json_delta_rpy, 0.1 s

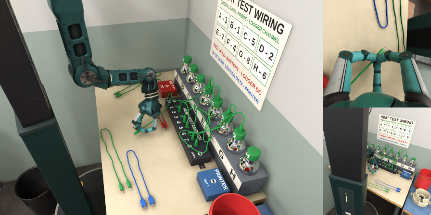R 230 -78 39, -56 -12 -82, -58 76 28, 2, tips 0 -10 136, 5 3 133, -10 6 136. Base. Camera -55 -745 797, 39 65 -65, 86 -51 1

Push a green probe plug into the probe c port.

{"arm": {"grip": 0.00}}
